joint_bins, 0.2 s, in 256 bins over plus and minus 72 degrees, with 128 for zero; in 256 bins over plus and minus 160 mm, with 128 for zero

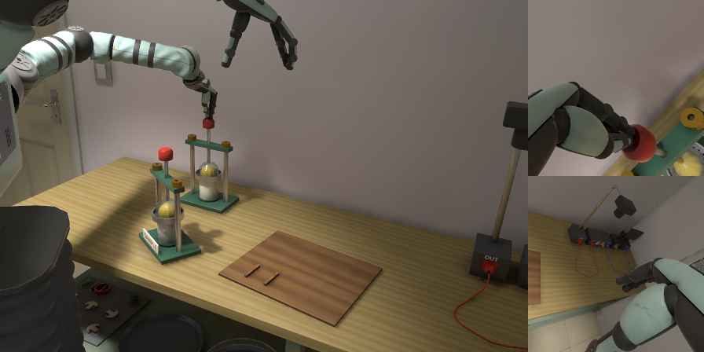R joints 128 55 -93 86 -108 91 -150, 507 -109 588, 0 0 -100, 100 0 0, 81, tips 13 -10 103, 18 89 104, 3 90 105. L joints 53 90 -60 83 84 -72 86, 485 591 302, 1 0 -100, -65 -76 0, 0, tips 13 -36 104, 20 -41 105, 5 -40 105. Torso joints 421. Base. Camera 368 -883 723, 18 90 -39, 98 -18 4

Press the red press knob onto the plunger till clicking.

128 128 128 128 128 128 128 255 128 128 128 128 128 128 128 128 128 127 128 128 128 128 129 128 1 128 122 125 127 130 126 128 130 126 128 128 128 128
